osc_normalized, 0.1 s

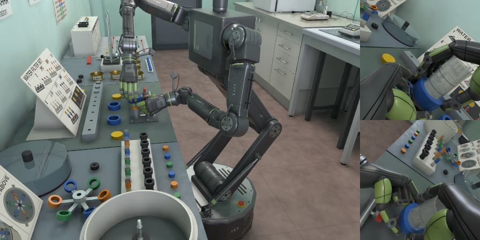R 414 -40 890, 1 0 -100, 34 94 0, 51, tips 14 14 124, 22 81 125, 3 79 125, -12 73 121, -28 75 109. L 407 -37 859, 62 -76 -22, -77 -63 0, 28, tips 15 -19 125, 15 -79 125, 6 -45 62, -10 -43 56, -22 -42 51. Base. Camera 747 1131 1409, -38 -80 -47, -90 43 1

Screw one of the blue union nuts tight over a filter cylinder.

[-0.006, 0.002, -0.004, -0.001, -0.001, -0.123, 0.24, 0.000, 0.000, 0.000, 0.000, 0.000, 0.000, 0.000, 0.000, 0.000, 0.000, 0.000, 0.000, 0.000, 0.000, 0.000, 0.000, 0.000, 0.000, 0.000, 0.000, 0.000, 0.71, 0.000, 0.000, 0.000, 0.000, 0.000, 0.000, 0.000, 0.000, 0.000, 0.000, 0.000, 0.000, 0.000, 0.000, 0.000, 0.000, 0.000, 0.000]
